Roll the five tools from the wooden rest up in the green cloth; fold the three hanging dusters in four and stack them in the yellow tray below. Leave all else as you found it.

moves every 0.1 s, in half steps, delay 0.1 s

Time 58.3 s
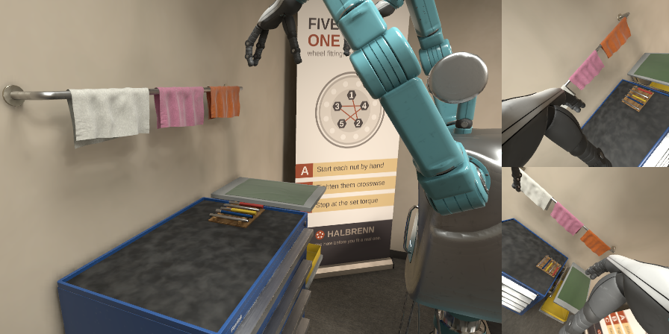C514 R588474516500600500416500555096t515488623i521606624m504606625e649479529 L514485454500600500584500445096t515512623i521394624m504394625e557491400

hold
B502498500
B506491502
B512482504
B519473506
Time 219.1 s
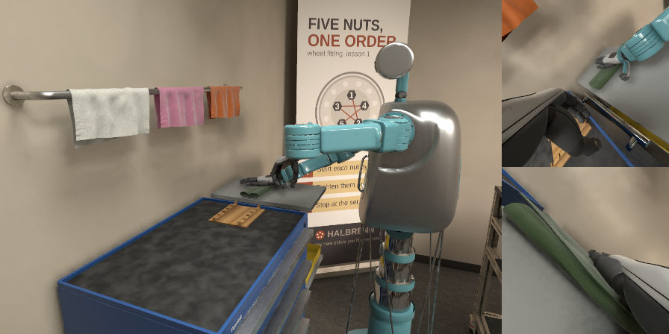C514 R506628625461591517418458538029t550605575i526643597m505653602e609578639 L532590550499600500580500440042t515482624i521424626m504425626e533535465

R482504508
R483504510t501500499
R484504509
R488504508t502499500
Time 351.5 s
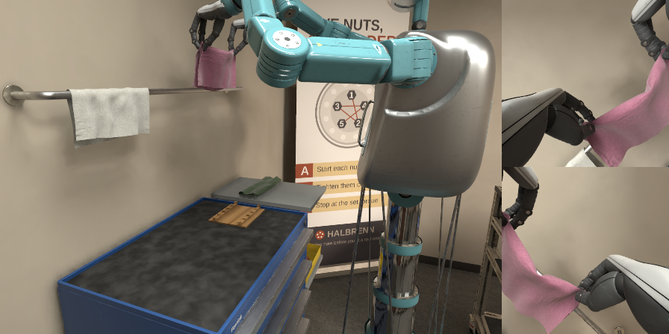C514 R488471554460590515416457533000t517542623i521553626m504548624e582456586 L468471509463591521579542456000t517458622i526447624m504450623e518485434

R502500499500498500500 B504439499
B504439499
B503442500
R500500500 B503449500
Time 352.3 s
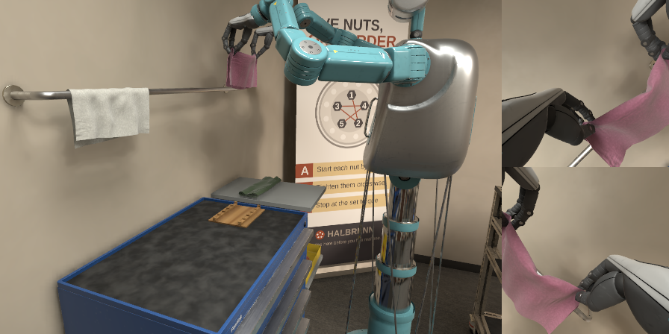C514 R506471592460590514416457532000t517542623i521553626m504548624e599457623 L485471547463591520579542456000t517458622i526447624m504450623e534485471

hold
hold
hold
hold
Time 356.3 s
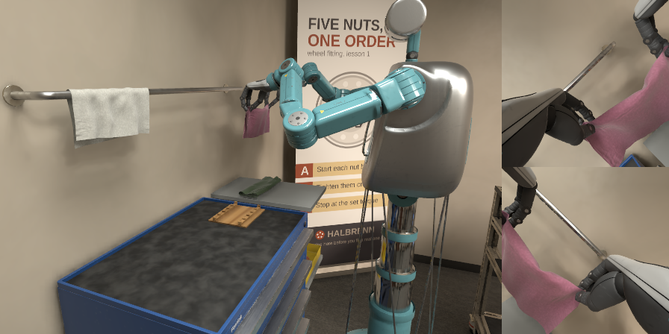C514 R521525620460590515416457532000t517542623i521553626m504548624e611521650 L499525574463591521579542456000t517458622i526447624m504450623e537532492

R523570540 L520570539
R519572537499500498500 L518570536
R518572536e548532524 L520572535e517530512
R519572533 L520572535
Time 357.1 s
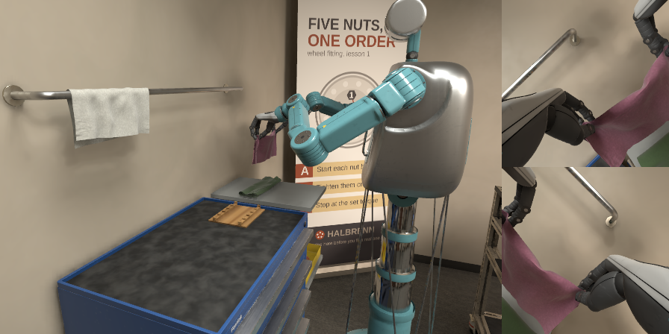C514 R529555635461591515415458533000t517542623i521553626m504548624e630536658 L508555589463591521579542456000t517458622i526447624m504450623e545547499

R514558527 L514558527
R512548521e527510507 L512548521
R510538517 L509538516
R508526512 L508524512
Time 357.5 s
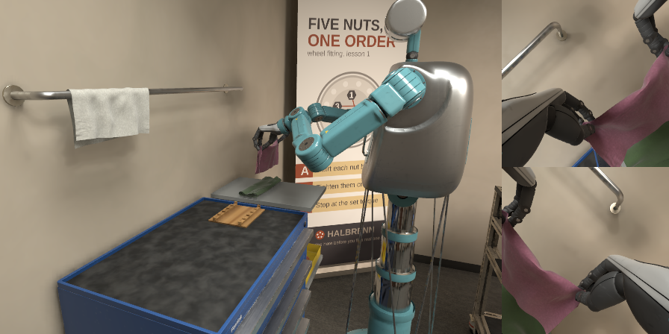C514 R532565640461591515415458533000t517542623i521553626m504548624e636539659 L510565594463591521579542456000t517458622i526447624m504450623e549551502

R506516508 L506516508
L502508504
R500502500
hold
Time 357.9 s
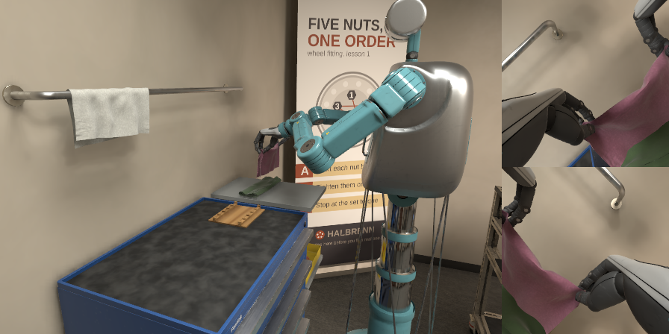C514 R533567641461591515415458533000t517542623i521553626m504548624e638540659 L511568595463591521579542456000t517458622i526447624m504450623e550552502

hold
R500500500
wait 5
R500506500 L502504499
R502512499 L502512499e498498496
R504522498501500502500 L504522498
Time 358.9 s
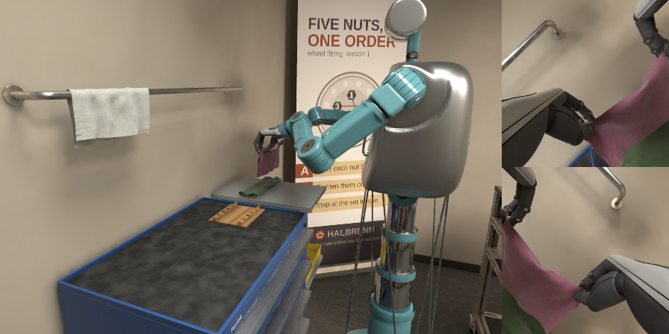C514 R533569641461591515415458533000t517542623i521553626m504548624e638540659 L511569595463591521579542456000t517458622i526447624m504450623e550552502

R505528498 L505528498
R507536497 L509536496
R509538496 L511538495
R513538494 L513538494
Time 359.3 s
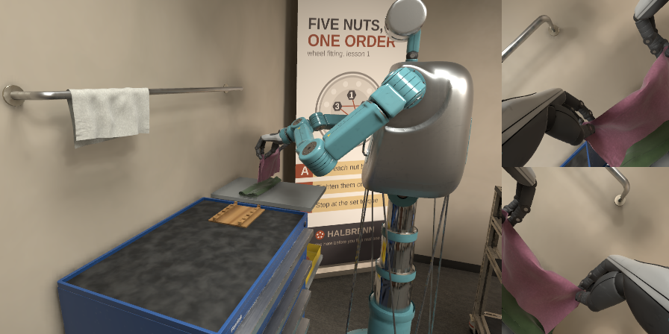C514 R534576640460590515416457532000t517542623i521553626m504548624e640544658 L513576594463591521579542456000t517458622i526447624m504450623e552555500

R515534493 L515534493
R516530493 L516530493
R516528493 L518528492
R518526492 L518526492
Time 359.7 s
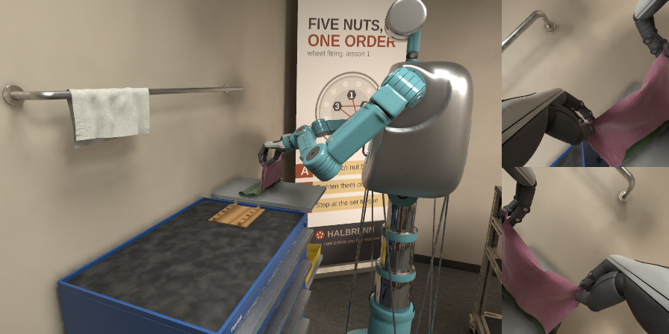C514 R537582639460590515416457532000t517542623i521553626m504548624e643547656 L516582592463591521579542456000t517458622i526447624m504450623e555558498

R518526492 L518526492
R518524492e513506501 L518524492
R520524491 L520524491
R520522491501500502500 L520522491e507506490
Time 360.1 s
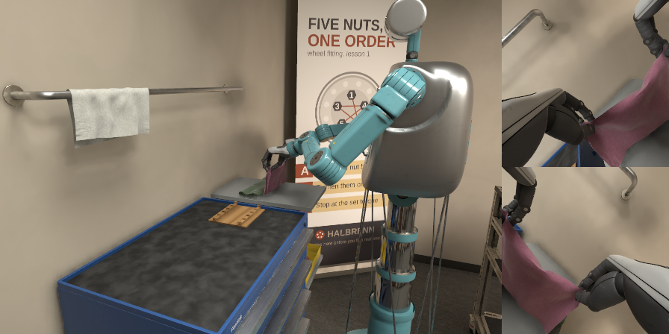C514 R541588637460590515416457532000t517542623i521553626m504548624e646549656 L520588590463591521579542456000t517458622i526447624m504450623e558561496

R520520491 L520518491501500502500
R522518490501500502500 L520516491502500504500
R522514490502500504500 L522516490502500504500
R522516490502500504500 L522516490502500504500
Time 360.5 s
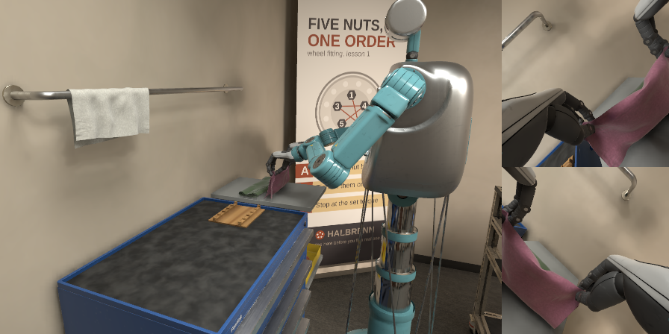C514 R546591635458589516416455532000t517542623i521553626m504548624e650551655 L524591588461590522578544457000t517458622i526447624m504450623e560563494

R520518491502500504500 L522516490502500504500
R518518492502500505500 L520518491502500505500
R518518492502500505500 L518520492502500505500
R520520491502500505500 L518520492502500505500
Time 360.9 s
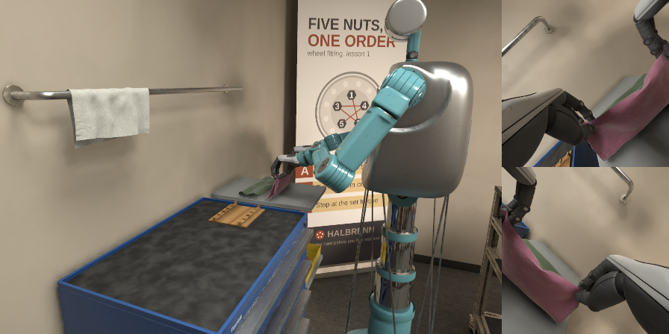C514 R550595633455588517418452531000t517542623i521553626m504547624e655554653 L529595587458588523577548457000t517458622i526447624m504450623e563565491

R518520492503500507500 L518520492502500505500
R518522492503500507500 L518522492503500507500
R518522492502500505500 L518522492503500507500
R518520492501500506500 L517520490502500505500
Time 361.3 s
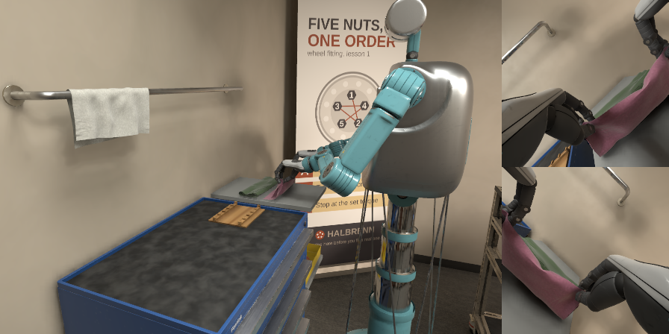C514 R554599631451585519420448530000t517542623i521553626m504547624e659557651 L532599585454585525574552459000t517458622i526447624m504450623e567568489

R518520492501500508500 L519520489502500505500
R518522492503500507500 L518522492505500506500e510506493
R518522492502500505500 L518522492505500506500
R518522492502500505500e513506494 L518520492502500505500
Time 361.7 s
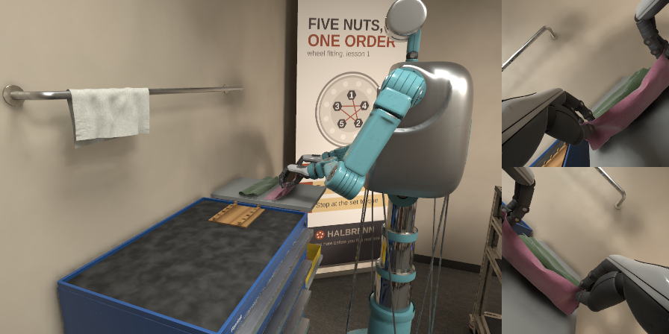C514 R557604629447582520423443530000t517542623i521553626m504547624e663559648 L536603583450582527572557460000t517458622i526447624m504450623e570569487

R518520492502500505500 L518520492502500505500
R518520492502500505500 L518520492502500505500
R520520491502500505500 L518520492502500505500
R520518491503500507500 L520518491502500505500
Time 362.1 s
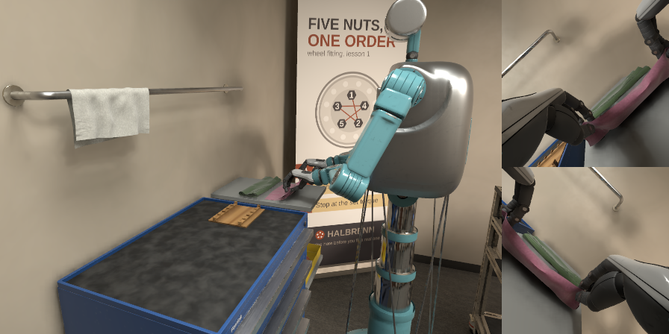C514 R561608628444580522426439528000t517542623i521553626m504547624e666561647 L540607581447580529570560461000t517457622i526447624m504450623e573571486

R517516490503500507500 L520516491503500507500
R518514492501500506500 L520512491505500506500
R520510491501500506500 L520510491504500505500
R518508492502500505500 L518508492502500505500
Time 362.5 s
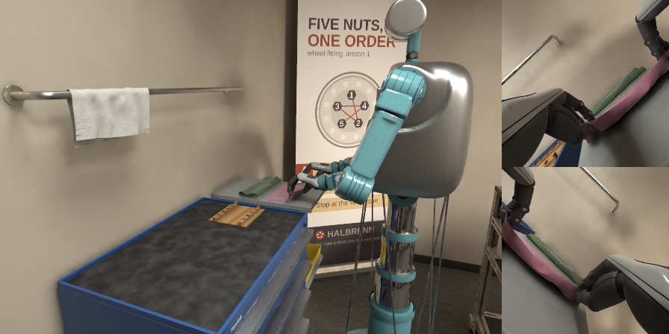C514 R565611626440576523429435527000t517541623i521553626m504547624e669562644 L544610579444577531567564463000t517457622i526447624m504450623e576572484

R515506493502500505500 L515508493502500505500
R511506495502500504500 L511506495
R507504497 L507502497501500502500
R504502498501500502500
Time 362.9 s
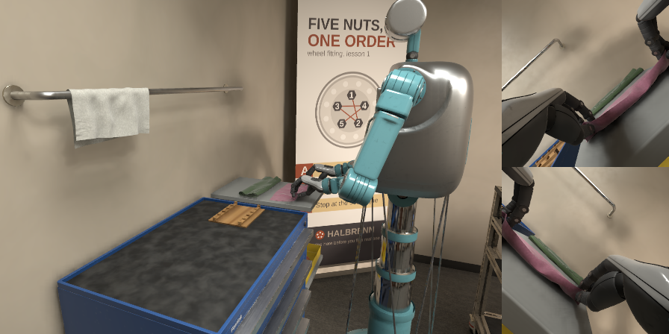C514 R567612625438574524431433526000t517541623i521553626m504547624e671563643 L546611578442575532565567464000t517457622i526447624m504450623e578573484

hold
hold
hold
Rt501520491i498482492m501496497 Lt501482492i494512495m501502499
Rt500506497i499496497m500506500 Lt500496498i495503498m500494501
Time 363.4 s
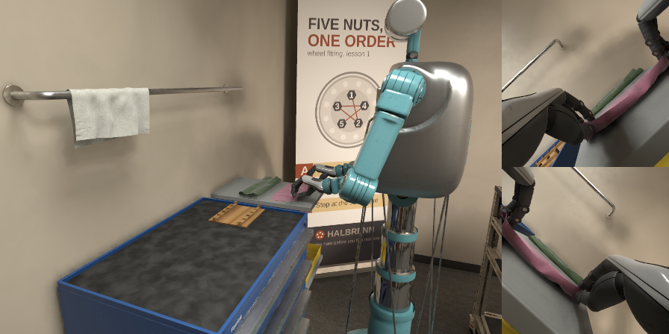C514 R568612625437574524431433526000t517541623i522553626m504547624e671563643 L547611578442575532565567464000t516457622i525447625m504450623e578573484

Rt499489500i500511500m500514501 Lt499512501i497490500m500484502
Rt498483501i499515499m499518501 Lt500518502i499485501m500486502
Rt499480502i499516499m500515501 Lt501520502i499483501m500486501
Rt499489501i500510499m500511500 Lt500511502i499490501
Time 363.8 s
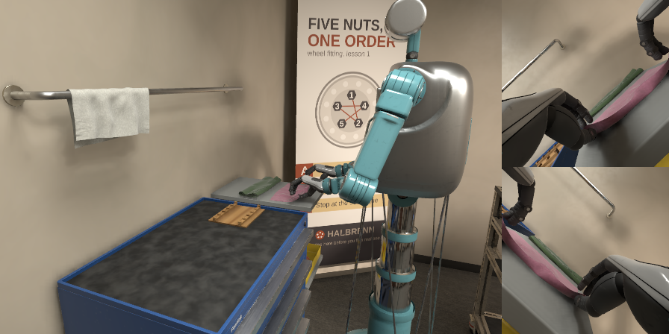C514 R568612625437574524431433526022t515529624i521566625m504564625e671563643 L547611578442575532565567464023t515472624i522433625m504434625e578573484

Ri500503500m500505500 Li500497500m500496500
Rt500496501 L500502500
Rt500495501 Lt500502500i500501500
R500500500 L500502500
Lt500503500
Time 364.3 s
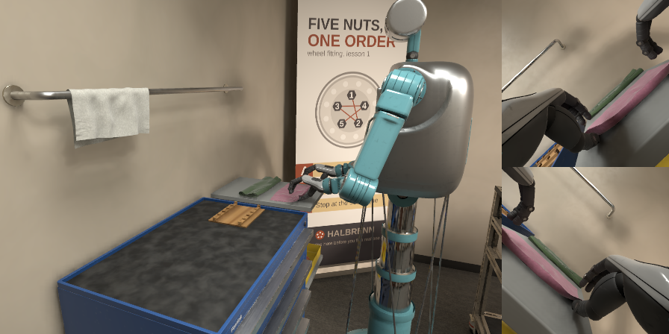C514 R568611625437574524431432526028t515527624i521569625m504569625e671563643 L547611578442575532565567464029t515474624i521430625m504430625e578573484

R502498499t500494501 L500500500
R502498499499500498500 L500498500t500504500
R502498499
L500498500
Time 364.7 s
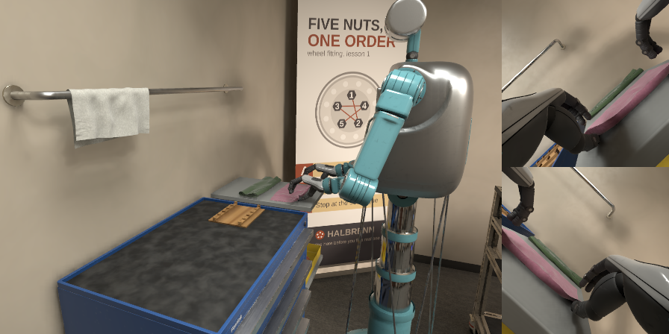C514 R568611624438574524431433527030t515524624i521569625m504569625e671563644 L547611578442575532565567464031t515476624i521431625m504430625e578573484

R502498499 Lt500502501
R502498499 L502498499
R505498498499500498500 L505498498
R509496496 L509498496499498498500
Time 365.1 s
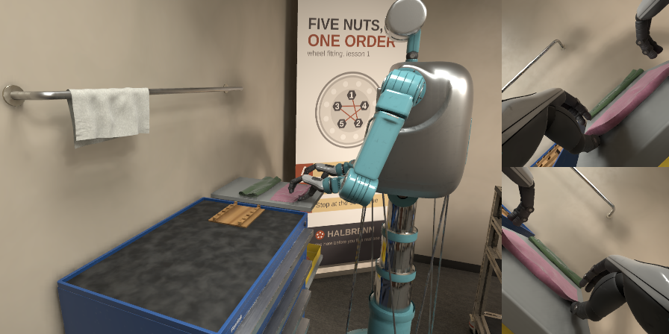C514 R569610624438575524430434527032t515522625i521569625m504569625e672562644 L547610578442575532565567464032t515477625i521431625m504430625e578573483

R513496494498500496500 L513498494498498496500
R515498493498500495500t500501500 L516498493498500496500t500499500
R516498493498500495500t500503499 L518498492498500495500
R518496492499500494500 L518498492498500495500t500498499
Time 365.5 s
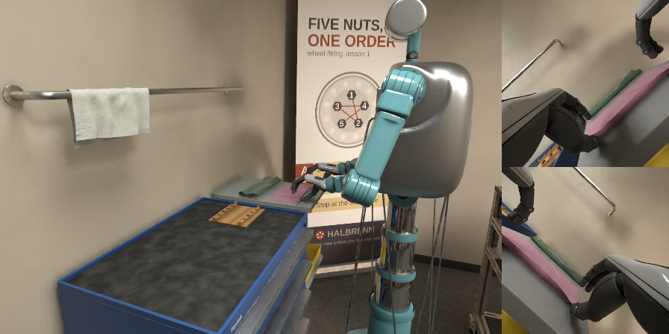C514 R572610623440577522428436528032t515522625i521569625m504569625e674562644 L550610576444577531567564463032t515477625i521431625m504430625e580573482

R520498491499500494500 L518496492498500495500e499498494
R518496492498500495500t500501500 L518496492497500493500
R516494493497500493500 L515492493497500493500
R511486495496500491500 L511486495494500492500
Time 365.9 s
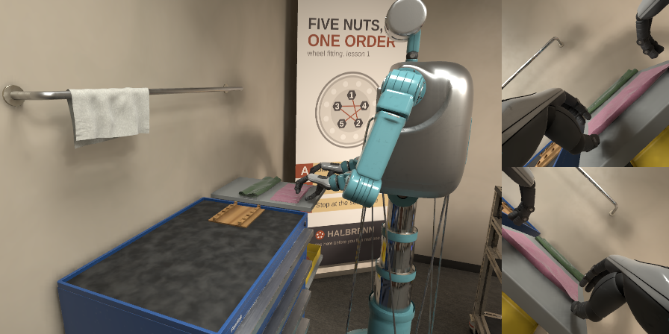C514 R576609621444580521425440529030t515524624i521569625m504569625e676560645 L554609575448580529570560462030t515476624i521431625m504430625e580573480

R505478498495500489500 L507478497493500490500
R498468501496500486500 L500470500494500487500
R495460502495500485500 L495462502493500485500
R491456504493500484500e479480527 L491458504492500486500
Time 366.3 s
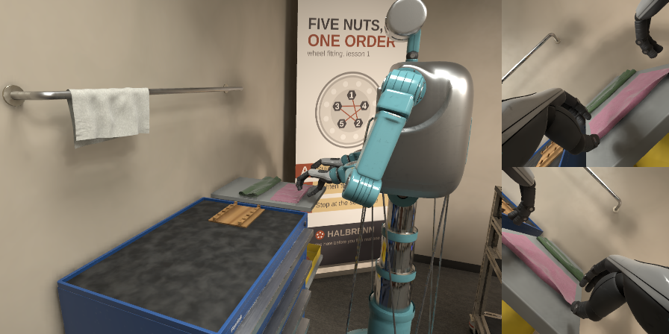C514 R576603620452586518420449531030t515524624i521569625m504569625e675557649 L555603574455586525575551459030t515476624i521431625m504430625e579573480

R491456504493500484500e475478527 L491456504491500484500
R491456504494500483500 L492454506491500484500
R491456504494500483500 L492454506491500484500
R490458502495500485500 L491458504492500486500
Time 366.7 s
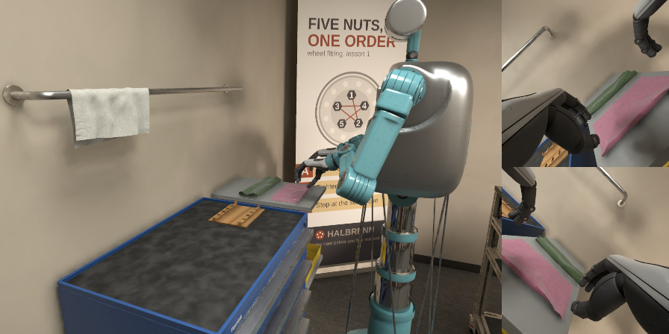C514 R575594621463592514414461533030t515524624i521569625m504569625e670553654 L553594575465592519580540456030t515476624i521431625m504430625e575571484

R492464501494500487500 L493464503494500487500e479492521
R494472501495498489500 L495472502495500489500
R496480502497500493500 L496482502
R499488503498500496500 L498490501498500496500
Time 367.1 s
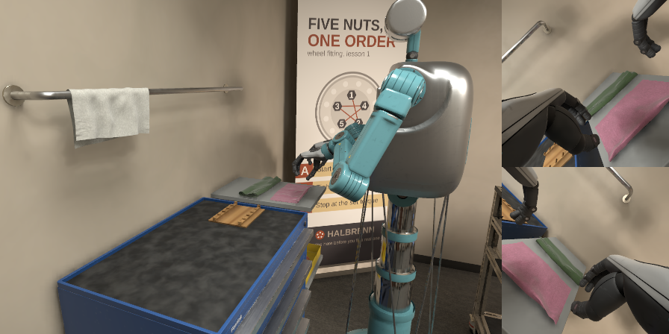C514 R574588621471595511411469534030t515524624i521569625m504569625e666551656 L552588575472595516583532454030t515476624i521431625m504430625e572570487

hold
hold
hold
R497502499500498500500t500496500i500504500m500504500 L495492498t500503500i500497500m500497500
R495502498501494497500t500491500i500509500m500509500 L490484493
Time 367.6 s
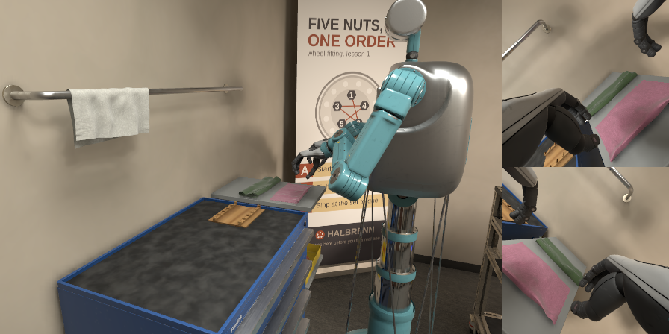C514 R574587622471595511411469533030t515524624i521569625m504569625e666551656 L552587575473595515583531454030t515476624i521431625m504430625e572570487

R489502496501486497500t500486500i500514500m500514500 L482472489
R486504493500480496500t500483500i500517500m500517500 L476460485497500499500
R483506492501474493500i500512500 L467448480
R481506491503468492500 L461438476
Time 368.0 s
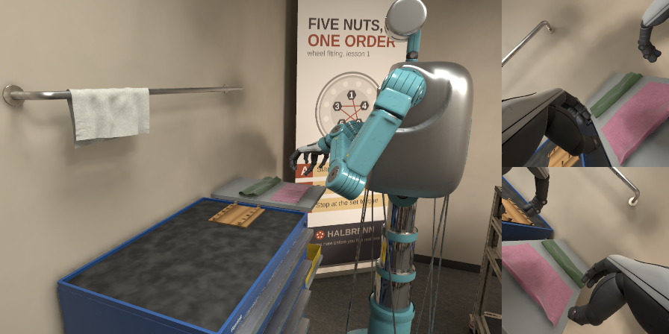C514 R572588620473596508407472523062t515509624i521586625m504585625e664548658 L548580573474595515583530454036t515479624i521428625m504428625e568568487

R478508490503466492500 L455430472499500498500e458472495
R477508488501464493500 L454426470e454468496
R477506488500464491500 L454426470499500498500e457466497
R475506489500464491500 L455426472
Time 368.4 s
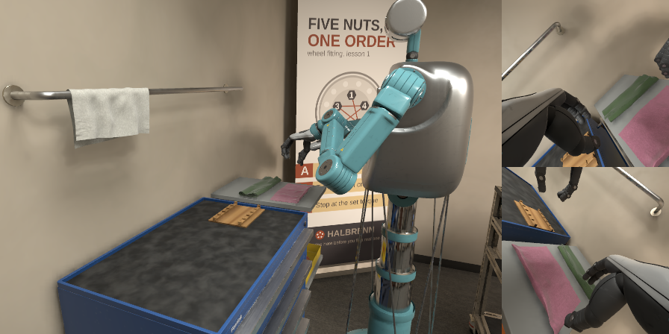C514 R567590618477597504403477498070t515504624i521589625m504590625e660543662 L539565567475596514584529454036t515479624i521428625m504427625e559561485

R475506487501462493500 L455426472497500499500
R477508488503462492500 L454426470
R477506488503464492500 L454426470499500498500
R475506489500464491500e453468508 L455426472498500496500
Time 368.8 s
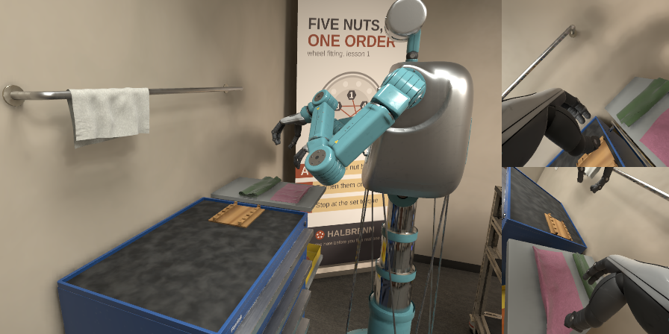C514 R562591615483599500406484471070t515504624i521589625m504590625e652538664 L529550561475596513584528453036t515479624i521428625m504427625e551554486

R475508489500464491500e450466505 L455426472
R475508489503464492500e448468502 L455426472e461450496
R476508487503464492500 L454426470499502498500e455432479
R477506488502464490500 L454426470e454414462
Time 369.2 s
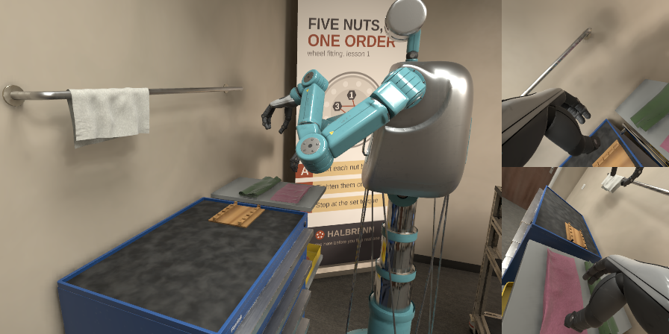C514 R557593613489599498416490447070t515504624i521589625m504590625e641532664 L520534555477596513584526453036t515479624i521428625m504427625e542543485

R477508488502464490500 L456426470e461402452
R476510487501466493500 L458426471e470404452
R477516484502466495500 L463426473500500500500e479412459
R479522483502468495500 L466426474501500502500e487428471
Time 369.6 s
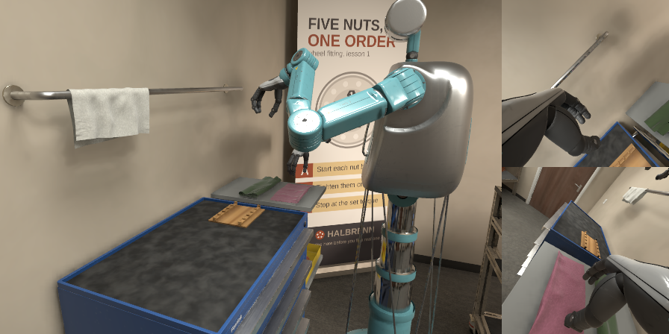C514 R552595610496600497432495427070t515504624i521589625m504590625e630530660 L510518549478597512584525452036t515479624i521428625m504427625e535523475

R479526483503470497500 L471428476502498504500e492434473
R481532482503472497500 L476430476502498505500e495444480
R483532481504476498500 L480430476504498505500e497458488
R485534482502480499500 L484436479504500505500e497464499
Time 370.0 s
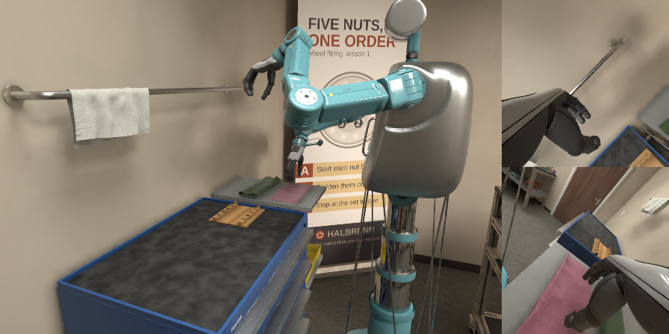C514 R548601607499600499449498414070t515504624i521589625m504590625e621534653 L505503543475596513584528453036t515479624i521428625m504427625e534511471

R490530487502484499500 L485442482e498462496
R492528493502488499500 L486446484502498504500e500458491
R496524495 L490452487e500464496
R498522496500498500500 L491458491e499472503
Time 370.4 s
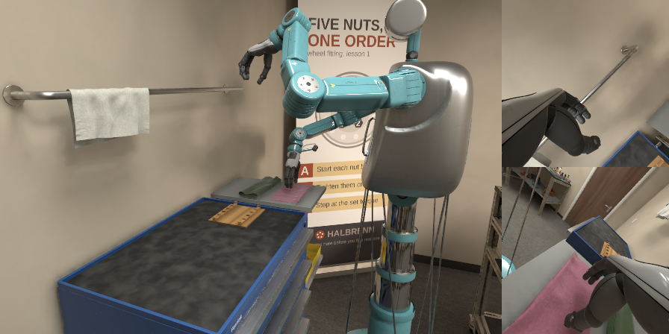C514 R546607604500600499459500409070t515504624i521589625m504590625e617537648 L501490540473595515584531454036t515479624i521428625m504427625e534503470

R499518498 L493464494e499474507
R498516501 L493466494e498474501
R500514500 L495470494e503474497
R500512500 L497476493e504476494
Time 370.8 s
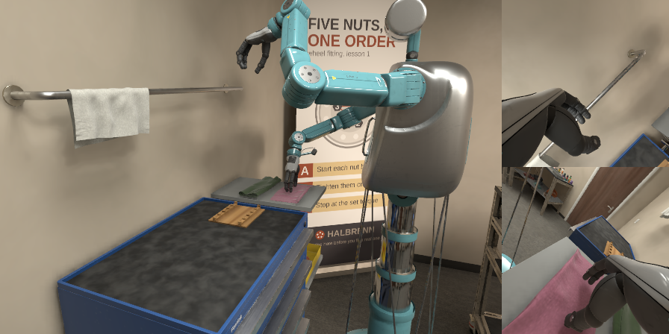C514 R546611604500600499459499409070t515504624i521589625m504590625e617539646 L500483538473595515583531454036t515479624i521428625m504427625e534497471

R500508500 L498484496e503482497
R500506500 L497490499
hold
hold
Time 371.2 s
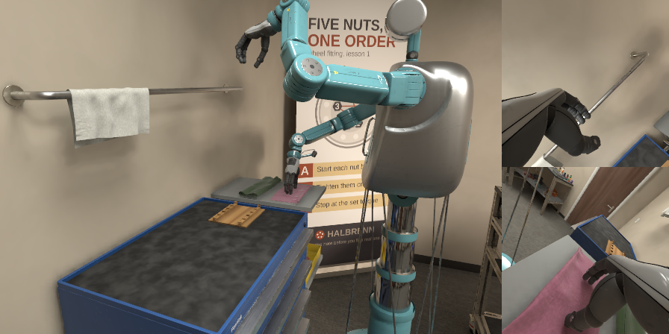C514 R546613604500600499459499409070t515504624i521589625m504590625e617540645 L499480538473595515583531454036t515479624i521428625m504427625e534495470

hold
R500502500
R500504500
R500506500
R500508500
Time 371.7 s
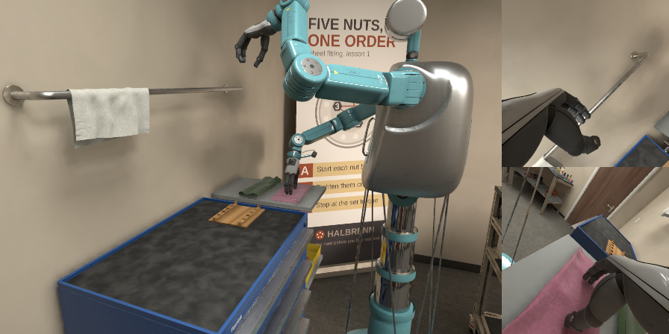C514 R546613604500600499459499409070t515504624i521589625m504590625e617540645 L499480538473595515583531454036t515479624i521428625m504427625e534495470

R500508500
R500508500
R500508500
Rm500500501
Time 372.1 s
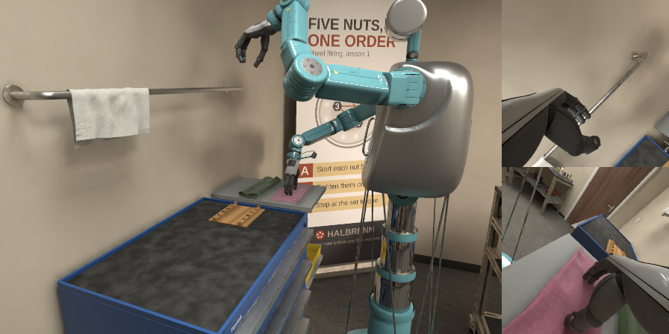C514 R546614604500600499459499409071t515504624i521589625m504589625e616541645 L500479537473595515583531454036t515479624i521428625m504427625e534495470

hold
hold
Rt499502501
Rm500501501
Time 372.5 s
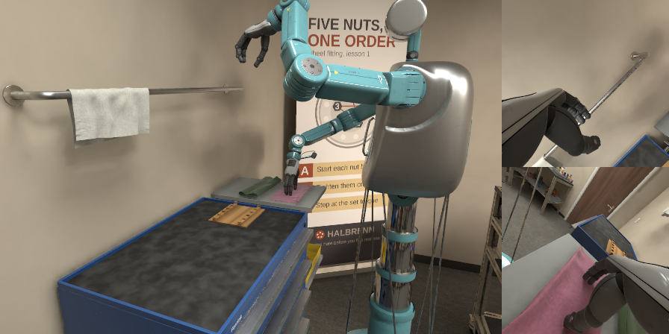C514 R546614604500600499459499409071t515503625i521589625m504589625e617541644 L500480537473595515583531454036t515479624i521428625m504427625e534495470

hold
R502510504502498499500t499503500
Rt499500500i500499500m500500501
Rt500503500i500496500m500498500
R503510501t500507500i500494500m500496500
Rt500510500i500493500m500496499
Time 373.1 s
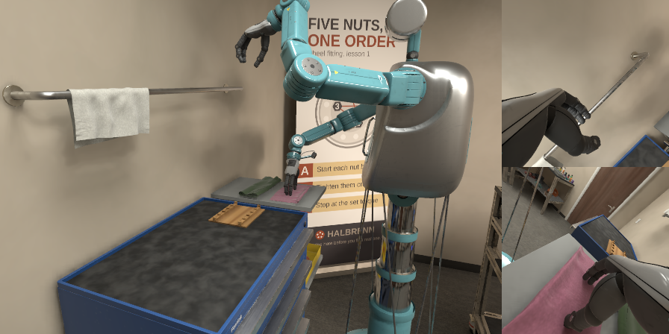C514 R545614604499600500459499409069t515504625i521587625m504588625e616541644 L500480537473595515583531454036t515479624i521428625m504427625e534495470

R503508503t501520499i500488499m500492499
Rt501527497i500483498m500489499
Rt501525496i500485498m500489499
R502508499t501515498i500490499m500490500
